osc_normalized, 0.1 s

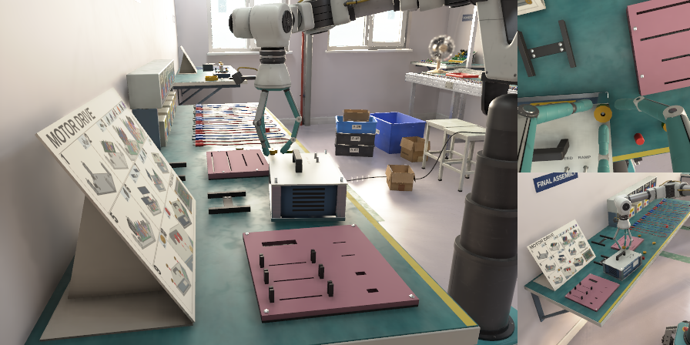R 571 -145 98, 0 0 -100, -77 -64 -1, 37, tips 0 -25 199, 21 12 199, -21 12 199. Base. Camera 876 765 361, -27 -91 -32, -96 29 -1

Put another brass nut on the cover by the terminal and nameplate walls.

[-0.003, -0.005, 0.050, 0.000, 0.000, 0.000, 0.57, 0.000, 0.000, 0.000, 0.000, 0.000, 0.000, 0.000, 0.000, 0.000, 0.000, 0.000, 0.000]
